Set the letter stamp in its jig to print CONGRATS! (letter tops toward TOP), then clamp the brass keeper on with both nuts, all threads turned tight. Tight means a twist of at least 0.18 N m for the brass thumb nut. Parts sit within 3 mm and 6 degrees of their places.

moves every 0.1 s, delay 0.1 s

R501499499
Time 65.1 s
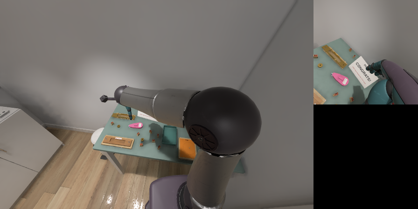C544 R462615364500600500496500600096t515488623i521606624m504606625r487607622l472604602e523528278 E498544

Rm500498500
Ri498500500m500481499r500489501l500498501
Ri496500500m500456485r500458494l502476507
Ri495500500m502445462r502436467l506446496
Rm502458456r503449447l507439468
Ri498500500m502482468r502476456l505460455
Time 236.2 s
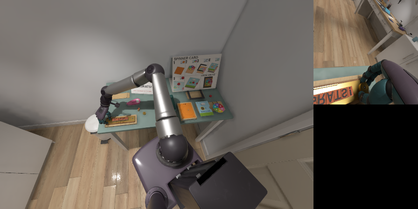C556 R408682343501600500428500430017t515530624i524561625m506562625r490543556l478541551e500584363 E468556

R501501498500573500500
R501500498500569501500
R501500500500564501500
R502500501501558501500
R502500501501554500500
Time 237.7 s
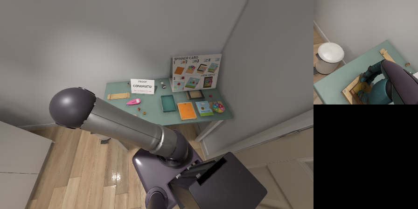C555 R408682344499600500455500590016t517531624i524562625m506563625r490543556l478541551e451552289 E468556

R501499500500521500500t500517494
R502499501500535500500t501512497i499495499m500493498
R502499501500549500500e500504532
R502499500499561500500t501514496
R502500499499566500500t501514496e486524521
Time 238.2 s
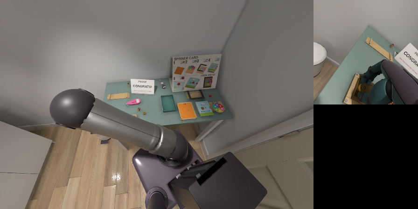C555 R407682345499600501511499599017t515529624i523560625m507562625r490543556l478541551e448555292 E468556

R502500498498552499500t500506499i500498500m500498499
R502500498499531499500t500499500i500501500m500501500
Rt500497500i500503500m500503500
Rt500495500i500505500m500504500
Rt500493500i500508500m500508500r500499504l500499502
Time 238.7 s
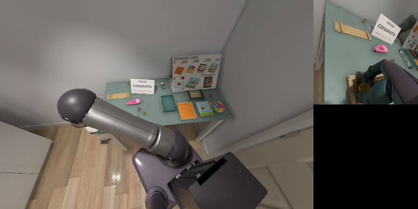C555 R408681344500600500555500584022t515527624i523563625m507565625r490543556l478541551e445560296 E468556

Ri500509500m500508500l500498505
Ri500508500m499507500r500498507l500499504
Rt500499500m499505500
Rt500501500i501500500r500501503l500500502
R501499500500498501500i500498500r500500502
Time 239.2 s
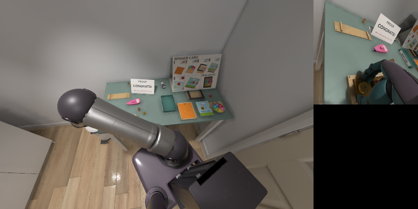C555 R408682344500600500555500584037t515521624i524574625m506574625r490541563l478540556e445561296 E468556

R501495500500481501500m500500501r500500502
R501490500500459501500l501500502e514477487
R501488500501441500500m501498500e519470482
R501489499501434500500m501497500r500499501e517474477
R502493497500445500500l500499501e511484478
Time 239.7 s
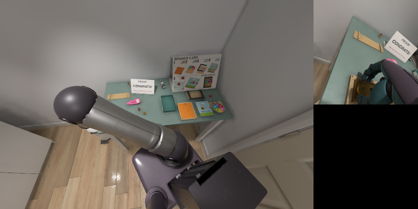C555 R407679345499600501501499600035t515522624i523572625m506573625r490541565l479540559e450552292 E468556

R502497496499463500500
R502498497500478500500
R501499499500484501500
R502499499500486500500
R504501499500487499500
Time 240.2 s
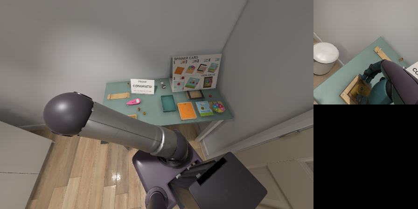C555 R408678344499600500460500592034t515522624i523572625m507572626r490540566l478539559e450552282 E468556

R503500500500487499500e507493521
R502500501500486500500e516487543
R500498501500486501500
R500498500500484501500
R500498499500478501500
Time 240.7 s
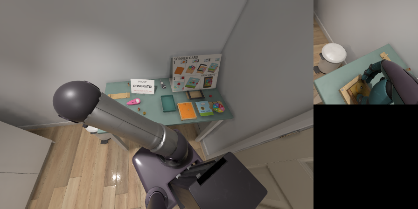C555 R408678344501600500442500582034t515522624i523572625m507572626r490540566l478539559e456548295 E468556

R501499499500470501500
R501499500500464501500
R501499500499459501500
R501499499499455501500
R501498499499452501500
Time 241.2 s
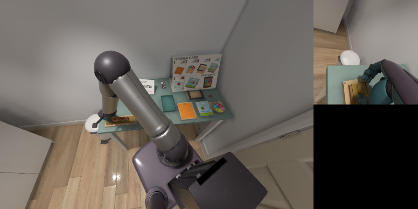C555 R408678343501600500412501548034t515522624i523572625m507572626r490540566l478539559e468547319 E468556

R501500500500447501500
R501502501500442501500
R502505503500436501500e568582579
R502507504499433502500
R502507503499444502500t500505500i500496500m500494500
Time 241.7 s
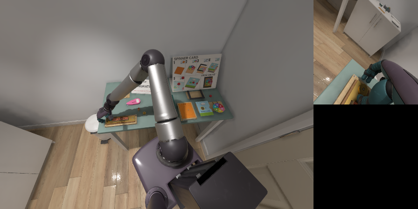C556 R408680343501600501409501459034t515522624i523572625m507572626r490540566l478539559e500573358 E468556

R502505501499465501500
Ri500496500m500494499
R501500499499496500500t500504500i500496500m500494499
Rt500504500i500496500m500494500
Rt500504500i500496500m499500500
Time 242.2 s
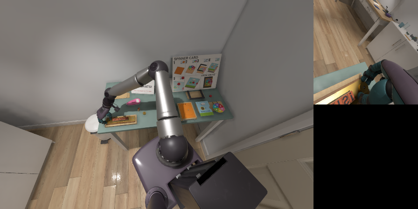C556 R408681343500600500426500433021t515528624i523565625m507564626r490540566l478539559e502585363 E468556

Rt500499500i500496500
Ri500496500m500501499
Rt500505499i500499500m500496499
Rt501514497i499496499m500492498r500501498l501501498
Ri499496498r500500497
Rt501514496i499494498m500492497r500500497l501501497
Rt501514496i499493498r500500497
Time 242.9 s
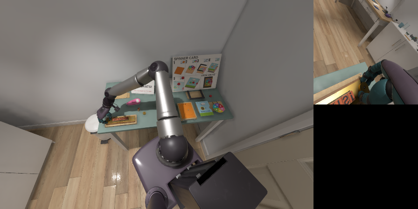C556 R408681344500600500426500433018t515530624i524563625m506564625r490540564l479540558e502585363 E468556

Rr500500497l500500498
Ri499494498r500500497l500500498
Rr500500497l500500498
hold
Rt501515495i499494498m500492497r500501497l500501498
Rt501516495l500501498
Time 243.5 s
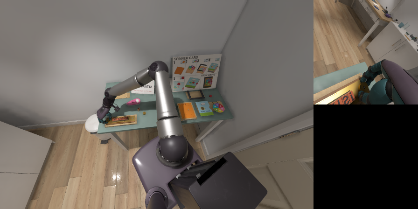C556 R408681344500600500426500433017t515530624i524562625m506563625r490540559l479540554e502585363 E468556

Rm499491497l500501498
R501499499500512500500i499493498r499501499l500501498
R500500499500533500500
R500500498500552500500
R500500497500562500500t502517495r500501499
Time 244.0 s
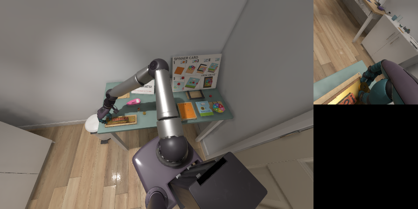C556 R408682343500600500409500458017t515530624i524562625m505563625r490542557l478542551e501575360 E468556

R500500498500562500500t502520493i498492497m500490496
R500500499500559500500t504521493r500501499
R501500500501555500500e422455413
R501500501501552500500t506521493
R501500501501548500500
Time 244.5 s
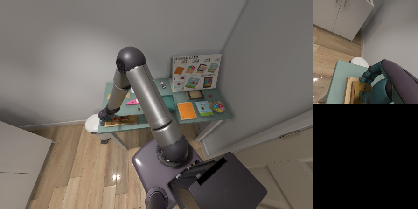C556 R408682343500600499409500541016t514531624i524562625m505563625r490543556l478542551e472551329 E468556

R501500500501545499500
R501499500501537499500
R500499499501528499500
R500499500501520500500t501520493i498491497
R501500499501517500500
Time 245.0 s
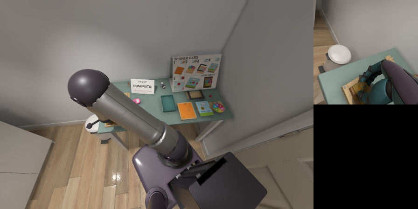C555 R408682344500600499441501581016t516531624i524562625m505562625r490543556l478542551e455550299 E468556

R502501499501516499500e478515446
R502501499500516499500e475524433
R503503500500515499500e470542414
R501501500500515500500
R501500499500515500500
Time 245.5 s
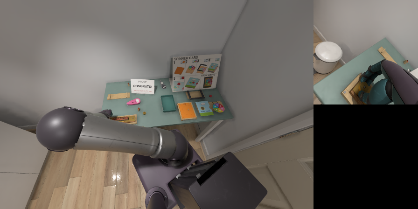C555 R408682344500600499461501592016t515531624i524562625m505562625r490543556l478542551e444562269 E468556

R500500499500521500500
R500499500500528500500
R501499500501534500500
R502499500501533499500t503514496i499494499m500492497
R502499500501524499500t501504499i500498500m500497499e501545482
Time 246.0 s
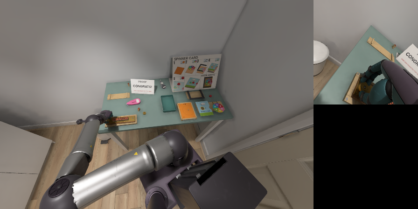C555 R407682344499600499499501600016t513531624i524562625m505563625r490543556l478542551e440595241 E468556

Rt501498500i500501500m500501500
Rt500497500i500503500m500503500
Rt501495500i500506500m500505500r500500501
Rt501493500i500509500m500507499r500497503l500499501
Ri500506500r500498506l501498505
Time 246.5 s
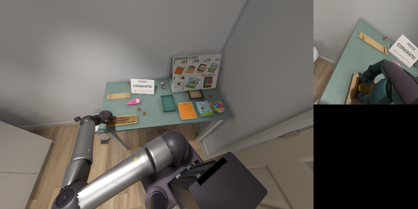C555 R408681344500600500510500599028t514525624i524568625m505569625r490542557l478542551e440600239 E468556

Rt501497500m501503500r500499504l500498504
Rr500500503l501499506
Rr500500502
R502499500500497501500r500500502l501500504
R502496500500486501500r500500502l500500502
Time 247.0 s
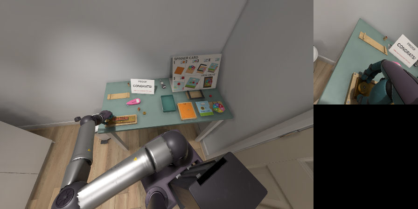C555 R408681344500600500510500600034t515522624i524572625m506572625r490541563l479539558e440600239 E468556

R502494500500475501500r500500502e502454513
R502492500500467500500r500500502e503430531
R502493500500470500500r500500502e505426542
R502495500501477500500e507434546
R502498500501483500500e508447547
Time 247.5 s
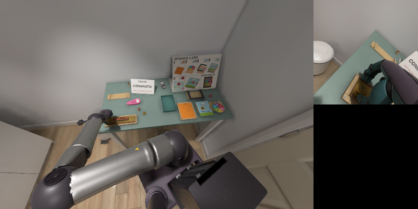C555 R408679344500600499471501596034t515522624i524572625m506572625r490540566l478539559e441574252 E468556

R504502500500487499500
R504503500499488499500
R503500500500488500500
R500496500500487501500
R499494500501487501500
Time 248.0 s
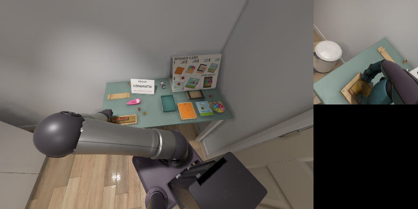C555 R409680344501600500454501589034t515522624i524572625m506572625r490540566l478539559e450552284 E468556

R498496498500487501500
R500498498500487501500
R501500500499484501500
R502503501500476500500
R501506500500468500500
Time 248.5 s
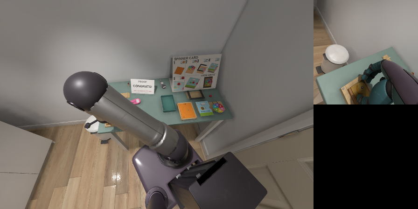C555 R408680344500600500438500578034t515522624i524572625m506572625r490540566l478539559e456548299 E468556

R501506499500466501500
R501504500499475501500
hold
hold
hold
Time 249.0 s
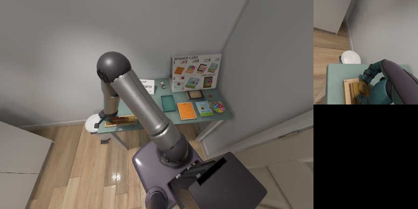C556 R408682344500600500414500551034t515522624i524572625m506572625r490540566l478539559e468549323 E468556

hold
R501499500
hold
Rt500504500i500496500m500495500
hold
R501499500t500504500i500495500m500495500
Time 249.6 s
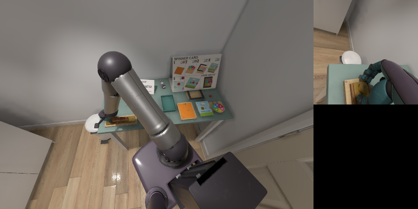C556 R408682344500600500414500551031t515524624i524570625m506569625r490540566l478539559e468549323 E468556

Rt500504500i500495500m500495500
Ri500495500m500495500
Rt500503500i500495500m500495500
Rt500499500i500495500m500499500
Ri500497500
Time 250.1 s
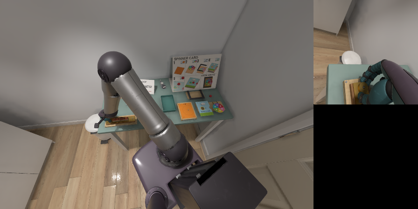C556 R408681344500600500414500551020t515527624i524562626m506563626r490540566l478539559e468549323 E468556

Rt501509498i499497499m500495498r500500499
Rt502517495i498493497m499491496r500500497l501500497
Rt501515496
Rt501515495i499492497m499491496r500500497
Rt501515496r500500497l501500498
Rl500500498
Rr500500497l500500498
Ri498493498l500500498
Rr500501497l500501498
hold
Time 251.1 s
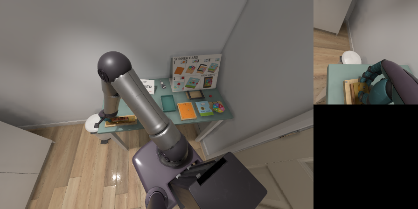C556 R408682344500600500414500551017t515530624i524561625m506562625r490540559l479540554e468549323 E468556

R501499500500501500500
R501499500500505501500t500515496r500501498l500501498
R501499500500509501500
R501499500501512500500
R501499499501512500500r499501499
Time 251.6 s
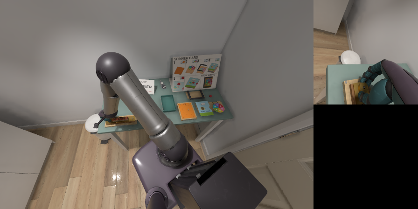C556 R408682344499600499417500555017t514530624i524561625m506562625r490542557l478541551e467549321 E468556

R501499499500512500500
R502499500500512500500t503516496
R502499500500512500500
R502499500500512500500t504518494i499492497m500490496r500501500
R501499500500511500500t504520493i498491496m500489495
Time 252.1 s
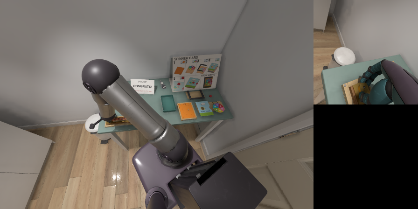C555 R408682344499600500429500570017t513530624i524561625m506563625r490542556l478541551e460549309 E468556

R501499500500511500500t505521492i498490496m500488495
R501499500500511500500
R501499500501512500500
R502499500501512500500
R502499500500511500500
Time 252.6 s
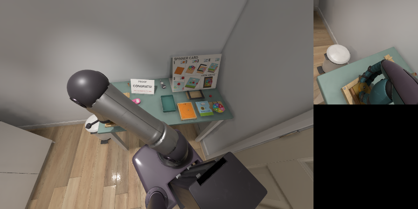C555 R408682344499600500442500581016t513530623i524561625m506562625r490543556l478541551e454550298 E468556

R502499500500511499500
R503500500500511499500
R505504499500512499500e475527435
R503502500500512500500e472542417
R503501500500512500500t506521493
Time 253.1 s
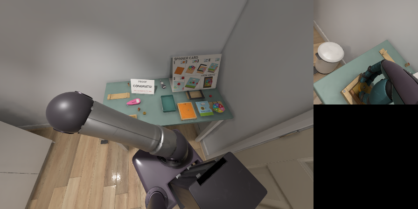C555 R408682344500600499456501590016t513531623i524561625m506562625r490543556l478541551e446557277 E468556

R501499500500511500500e478570408
R500498499500511500500
R500498499501511500500
R501498500501512500500
R502499500501512500500t508521493i497490497
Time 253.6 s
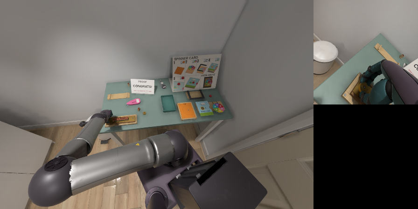C555 R408682344500600500471500596016t512531623i524561624m506562625r490543556l478541551e440580249 E468556

R502499500500512500500
R502499500500512500500
R502498500500512500500
R502498500500511500500t509521493i498489496
R502499500500508500500
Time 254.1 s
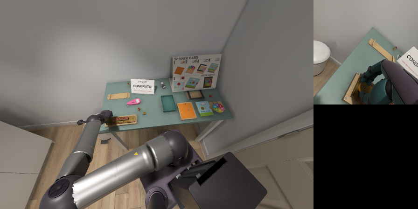C555 R408682344500600500487500599016t512531623i524561625m506562625r490543556l478541551e440590242 E468556

R502499500
hold
hold
hold
Rt510521493
hold
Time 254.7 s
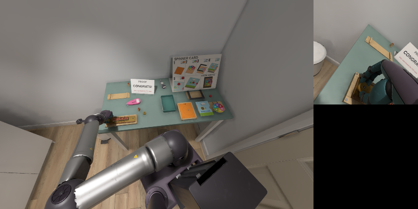C555 R408682344500600500493500600016t513531623i524561625m506563625r490543556l478541551e440594241 E468556

hold
R502498499
hold
hold
hold
R502498500500504500500
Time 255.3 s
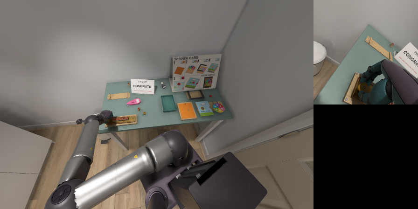C555 R408682344500600500493500600016t515531623i524561625m506562625r490543556l478541551e440594241 E468556

R502498500500507500500
R502498500500510500500
R502499500500511500500e500522494
R502499500500511500500
R502499500500511500500
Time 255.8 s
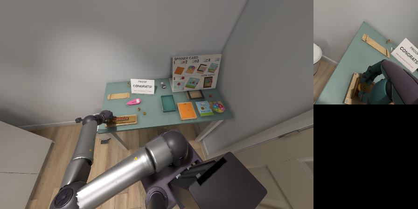C555 R408682344500600500505500600016t514531624i525561625m506562625r490543556l478541551e441600239 E468556

R502499500500511500500
R502498500500510500500
R502499500500508500500
hold
hold
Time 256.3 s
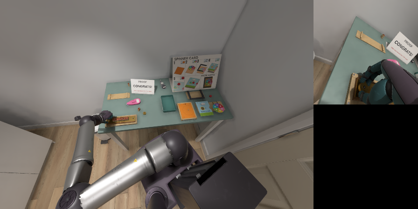C555 R408682344500600500517500598016t514531624i525561625m506563625r490543556l478541551e440605238 E468556

hold
R502498499500504500500
R503498499500508500500
R503499499500511500500
R503499500500512500500
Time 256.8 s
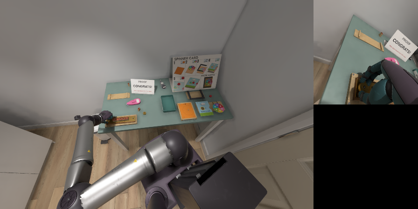C555 R408682344500600500524500597016t514531624i525561625m506563625r490543556l478541551e440606238 E468556

R503499500500512500500
R503499500500511500500
R503499500500508500500m500487494
hold
hold
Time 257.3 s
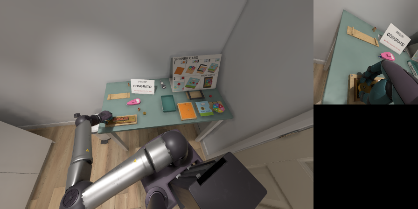C555 R408682344500600501536500593016t514530624i525561625m507563625r490543556l478541551e440609240 E468556

hold
Rt508517495i497491497m499490496
Rt503506499i499497499m500497499
R502498499499501500500t500499500i500501500m500501500
Rt500497500i500503500m500504500
Rt500496500i500504500m500506500
Rt501491500i500510500m500509500r500498503l500500503
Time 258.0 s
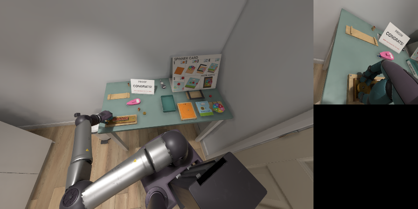C555 R408681344500600500537500593022t514527624i525564625m507565625r490543556l478541551e439608240 E468556

Rt501494500i499508500r500498506l500499503
Rr500499504l501498506
Ri499501500r500500502l500499503
Rm499500500r500500502l500500503
Rl500500502
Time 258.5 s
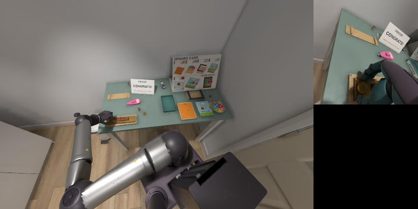C555 R408681344500600500537500593037t514521624i524572625m506573625r490541562l478540557e439608240 E468556

Rr500500502
Rr500500502
Rr500500502l501500501
Rr500500502
R502493500
R502485500r500499501l500499501e502497496
R506473501500497500500r500499501
R513466503500493500500t501499500i500501500m500501500
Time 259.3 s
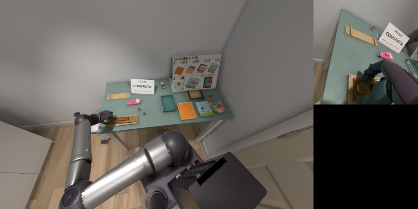C555 R408679344500600500537500593037t514521624i524572625m506573625r490541565l479539559e440607239 E468556

R528464508500485500500
R543468513500477501500
R551478515500473501500i500501500e512434505
R551486515501473500500e513426521
R548492514501474500500e516417539
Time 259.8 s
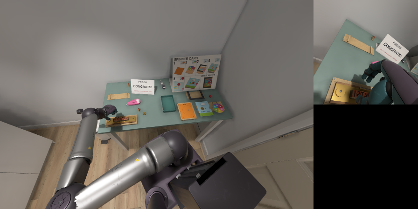C555 R422666348499600499510501599038t515520624i524574625m506574625r490540566l478539560e443583241 E468556

R542495512501477499500e521413554
R534497510501482500500e524422558
R526498507501486499500e526438556
R523499506500489499500e521458544
R522499505500489499500e509481525
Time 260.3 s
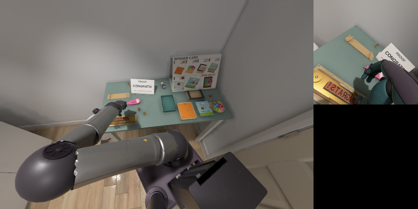C555 R437664353499600500481500598039t515520624i524574625m506574625r490540566l478539560e453551263 E468556

R522500506500489499500e496503507
R520499506501488500500e487515497
R521499506501488500500e483521496
R532501510500482501500e474530508
R549504515500473500500e467537536
